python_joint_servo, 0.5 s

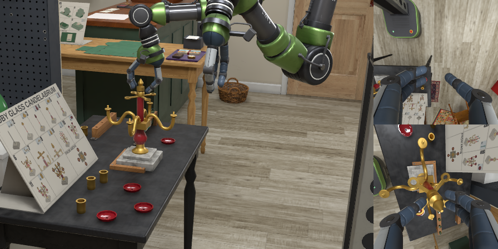R joints -20 42 43 7 -108 21, 662 -14 1016, 29 -3 -96, 96 1 29, 34, tips 0 -26 146, 12 25 147, -12 25 147. L joints 44 6 129 -24 -103 -151, 343 524 1186, 1 -3 -100, 9 100 -3, 34, tips 0 26 146, 12 -25 146, -12 -25 147. Torso joints 823. Base. Camera 170 1724 1491, 18 -93 -32, -98 -20 3
right.servo_j([-0.349, 0.742, 0.758, 0.119, -1.888, 0.371])
right.gripper.move(0.034)
right.move_thumb(0.000, -0.026, 0.146)
right.move_index(0.012, 0.025, 0.147)
right.move_middle(-0.012, 0.025, 0.147)
left.servo_j([0.760, 0.105, 2.256, -0.423, -1.793, -2.631])
left.gripper.move(0.034)
left.move_thumb(0.000, 0.026, 0.146)
left.move_index(0.012, -0.025, 0.146)
left.move_middle(-0.012, -0.025, 0.147)
torso.move(0.823)
base.move(0.000, 0.000, 0.000)

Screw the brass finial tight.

right.servo_j([-0.338, 0.759, 0.726, -0.319, -1.749, -0.951])
left.move_index(0.012, -0.026, 0.147)
left.move_middle(-0.012, -0.026, 0.147)
